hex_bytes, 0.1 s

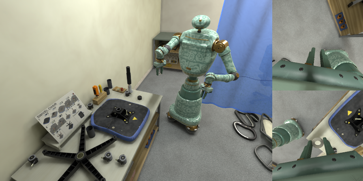R 187 669 1242, 0 100 0, -85 0 -53, 37. L 605 905 1155, -18 97 -14, -47 4 88, 18. Base. Camera 1745, -3 57 82, 100 5 0

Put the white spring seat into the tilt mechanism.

800800800800800800B08800800800800800800D5C8148147FA
